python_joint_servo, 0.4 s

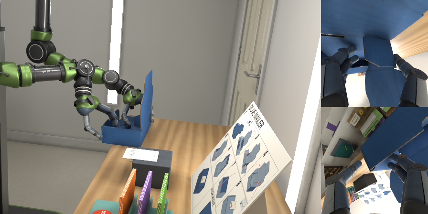R joints -38 -11 104 -35 -103 -3, 441 -98 53, 68 -7 -73, 50 77 39, 61, tips 0 -39 146, 12 41 146, -12 38 147. L joints -4 -10 91 36 -17 -170, 537 87 36, 40 -60 -69, 91 35 23, 79, tips 0 50 145, 12 -48 146, -12 -44 146. Torso joints 697. Base. Camera 722 -1307 503, -7 96 -27, 99 10 9
right.servo_j([-0.671, -0.187, 1.808, -0.609, -1.796, -0.055])
right.gripper.move(0.061)
right.move_thumb(0.000, -0.039, 0.146)
right.move_index(0.012, 0.041, 0.146)
right.move_middle(-0.012, 0.038, 0.147)
left.servo_j([-0.078, -0.176, 1.593, 0.624, -0.296, -2.975])
left.gripper.move(0.079)
left.move_thumb(0.000, 0.050, 0.145)
left.move_index(0.012, -0.048, 0.146)
left.move_middle(-0.012, -0.044, 0.146)
torso.move(0.697)
base.move(0.000, 0.000, 0.000)

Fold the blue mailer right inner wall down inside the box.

right.servo_j([-0.650, -0.168, 1.740, -0.689, -1.676, -0.104])
right.gripper.move(0.057)
right.move_thumb(0.000, -0.038, 0.146)
right.move_index(0.012, 0.033, 0.146)
left.servo_j([-0.086, -0.176, 1.582, 0.640, -0.276, -3.010])
left.gripper.move(0.077)
left.move_thumb(0.000, 0.048, 0.146)
left.move_index(0.012, -0.048, 0.147)
